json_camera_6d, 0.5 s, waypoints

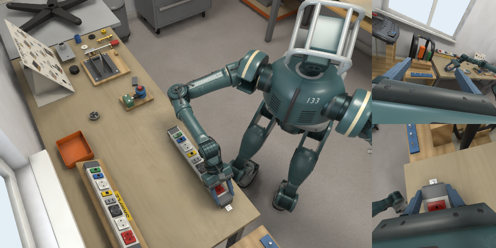R 148 280 1166, 32 89 32, -85 42 -32, 58. L 648 249 879, -98 21 -5, -21 -85 48, 110. Base. Camera 1893, -2 -62 -78
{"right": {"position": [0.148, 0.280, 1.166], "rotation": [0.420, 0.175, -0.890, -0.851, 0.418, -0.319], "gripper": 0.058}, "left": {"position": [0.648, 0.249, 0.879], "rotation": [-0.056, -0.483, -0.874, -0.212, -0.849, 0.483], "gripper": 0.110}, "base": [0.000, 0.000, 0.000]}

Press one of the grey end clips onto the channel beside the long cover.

{"right": {"position": [0.151, 0.297, 1.181], "rotation": [0.420, 0.181, -0.889, -0.851, 0.419, -0.317], "gripper": 0.048}, "left": {"position": [0.648, 0.249, 0.879], "rotation": [-0.056, -0.483, -0.874, -0.212, -0.850, 0.483], "gripper": 0.110}, "base": [0.000, 0.000, 0.000]}
